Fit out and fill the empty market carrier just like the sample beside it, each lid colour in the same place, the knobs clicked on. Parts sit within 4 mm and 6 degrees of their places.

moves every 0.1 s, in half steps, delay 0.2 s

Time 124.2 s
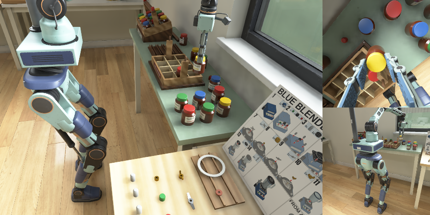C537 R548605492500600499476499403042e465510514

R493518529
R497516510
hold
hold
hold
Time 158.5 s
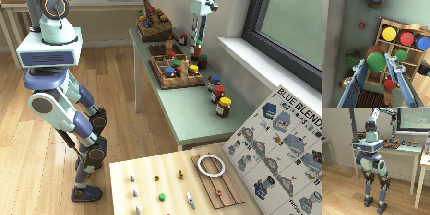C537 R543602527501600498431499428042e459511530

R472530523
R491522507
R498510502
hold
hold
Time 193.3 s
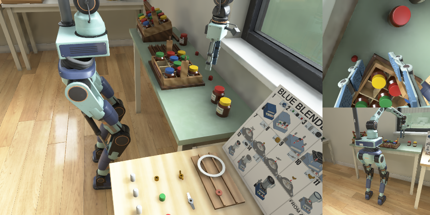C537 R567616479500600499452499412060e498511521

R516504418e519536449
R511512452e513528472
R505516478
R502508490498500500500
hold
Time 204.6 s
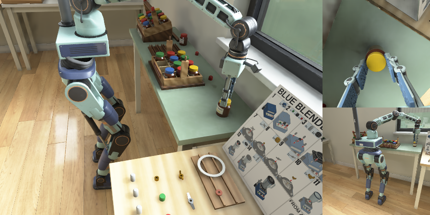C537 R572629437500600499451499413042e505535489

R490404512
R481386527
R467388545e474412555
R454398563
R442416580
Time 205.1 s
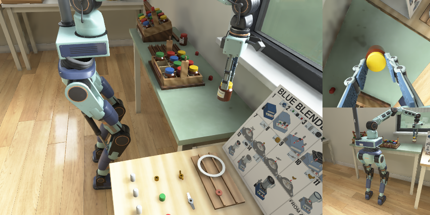C537 R567603444501600498451499413042e500518497

R434434590
R429448598
R425462600
R423472604e420432568
R421482606
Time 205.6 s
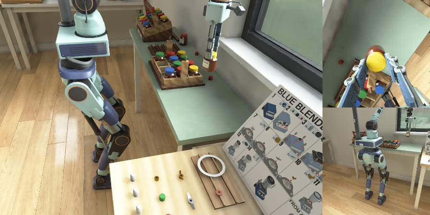C537 R549588469501600498451499413042e482493517

R423490604
R421494606
R421498608
R421506608
R423514604
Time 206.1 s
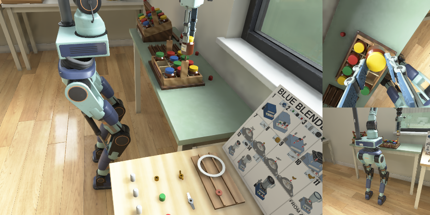C537 R530586495501600498451499413042e456477528

R427528600
R431548594
R444566578
R461578553e519510537
R479570529502500502500e533516543
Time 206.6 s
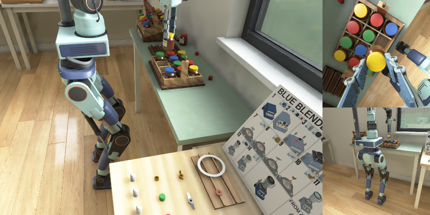C537 R511596520501600498451499413042e441472527

R492550510
R498526502
R500510500
hold
hold
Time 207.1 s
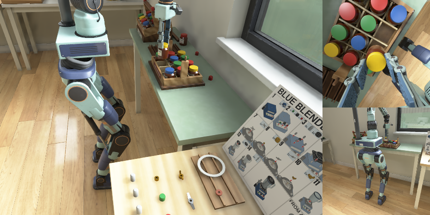C537 R508608524500600499451499413042e447475534

R500514498
R500532498
R500540500500500498500
R500538500
R498530500
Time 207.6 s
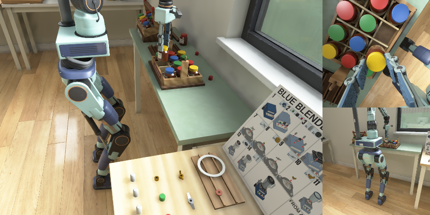C537 R508614524500600499451499413042e451477537

R500526500
R502530500
R500538500
R500536500
R498526500
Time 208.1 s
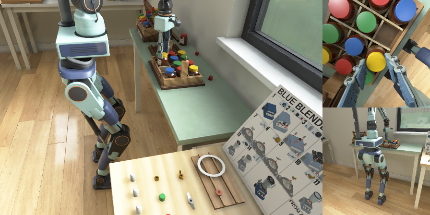C537 R508625524501600499451499413042e459481539

R498512500
hold
R500500500
hold
R500502500500500500517
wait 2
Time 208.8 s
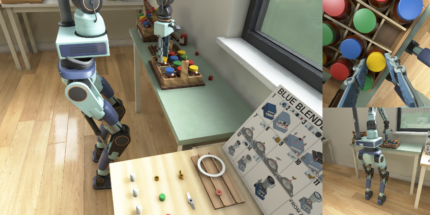C537 R508627524501600499451499413042e462483540

hold
R500496500
R500480500
R502458502
R512428516
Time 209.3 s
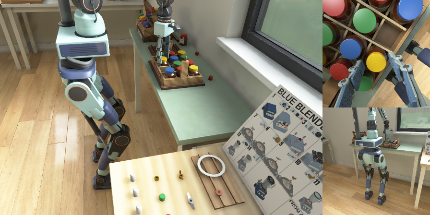C537 R508627524501600499451499413060e461482539

R529408533
R550414561
R564438582
R575464600
R575480608e532538565
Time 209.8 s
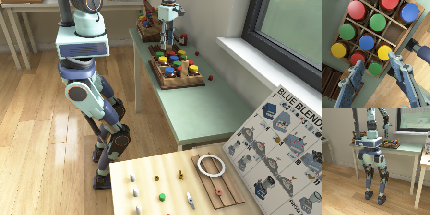C537 R516607533501600499451500413060e450478540

R569492612
R563498616502498500500
R555500619
R547502621
R538502627
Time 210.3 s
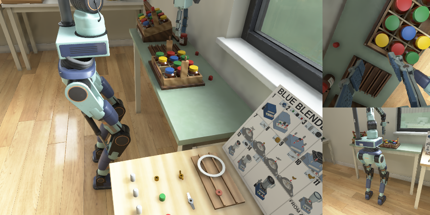C537 R535603566500600498452498412060e459490557

R530500631
R520500632
R512504630
R508514628e515566552
R504528626e517576552
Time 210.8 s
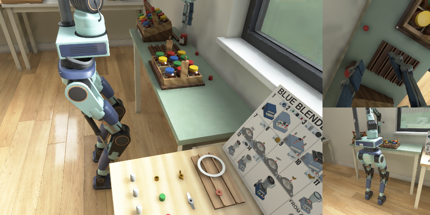C537 R542603598500600498452498412060e465504571

R501550600502500500500e519572541
R500562570
R501554532
R500538512
R502518502
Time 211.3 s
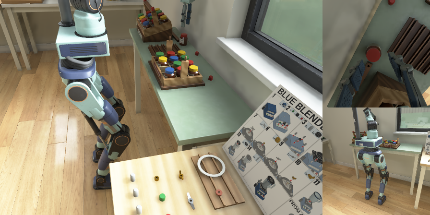C537 R542616624500600498452498413060e470522581

hold
hold
hold
R500514500
R500528500
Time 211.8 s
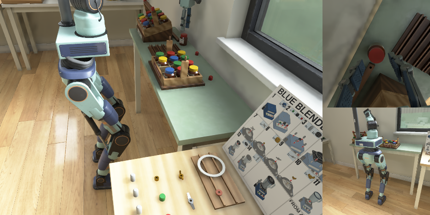C537 R542618624500600499452499413060e470523581

R500542500
R500548498500500498500
R502540498
R500526500
R500512500
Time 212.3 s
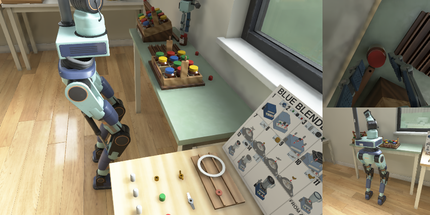C537 R542628624501600499452500413060e471527583

hold
hold
hold
hold
R500500500500500500470
hold
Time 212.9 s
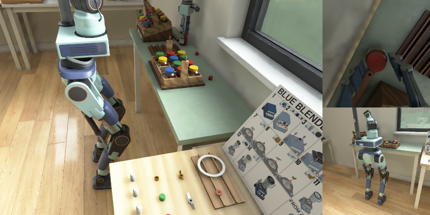C537 R542630624501600499452500412060e471527583

hold
hold
hold
hold
R500490500
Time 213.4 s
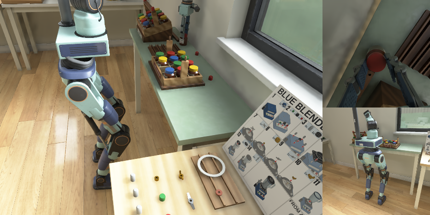C537 R542630624501600499452500412042e471527583

R500472500
R500442492
R497410476
R495396448
R490408418
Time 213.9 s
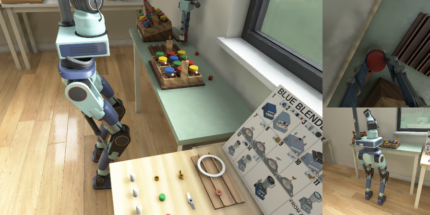C537 R542615621501600500452500412042e469520581

R487434396e469420457
R487452382e471428453
R486470374e479438451
R488484372e487446450
R488494368e491452448
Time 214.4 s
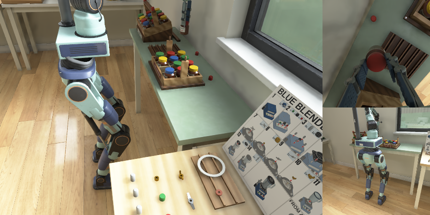C537 R539601595502600500452501413042e461499568

R488498366e495460448
R488500370
R488498372
R484498368
R478498373
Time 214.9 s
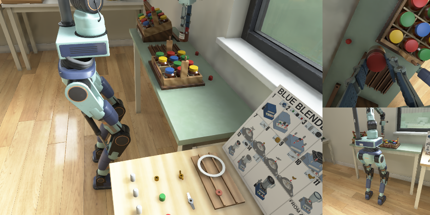C537 R536601559501600500452500413042e459487553

R472500375
R465500379
R449500381
R433500388
R427508408e467476459
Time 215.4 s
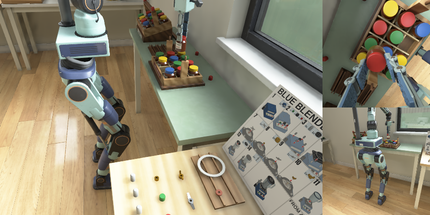C537 R528601526501600500452500413042e456480538

R430522432
R449532457
R471532477
R492522492
R498510500
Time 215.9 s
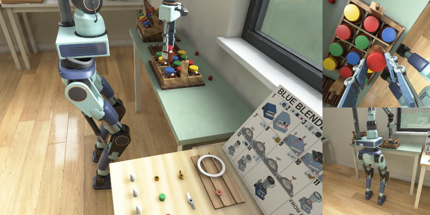C537 R512608509501600499451500413042e452476530

hold
hold
hold
R500514500
R500532498
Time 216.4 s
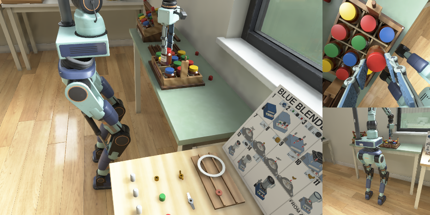C537 R512608509501600499451500413042e453477531

R500540498500500498500
R502538498
R500532500
R500528500
R500532500
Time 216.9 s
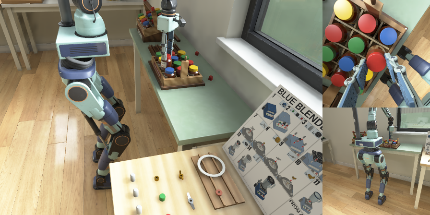C537 R512618508502600499451500413042e460480532

R500538500
R500534500
R498526500
R498514500
hold
